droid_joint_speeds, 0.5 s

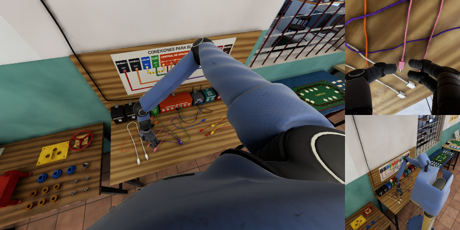R joints 84 16 -124 114 -55 -15 -38, 510 20 37, -7 7 -100, -76 -65 1, 24, tips 0 -24 158, 15 22 160, -15 23 160. Torso joints 878. Base. Head -20 54. Camera 127 -30 884, 55 -20 -81, -34 -94 0

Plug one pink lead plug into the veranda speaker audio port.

[-0.03, -0.01, -0.02, -0.05, 0.03, 0.00, -0.09, 0.84, 0.000, 0.000, 0.000, 0.000, 0.000, 0.000, 0.000, 0.000, 0.000, 0.002, 0.000, 0.000, 0.000, 0.00, 0.00]
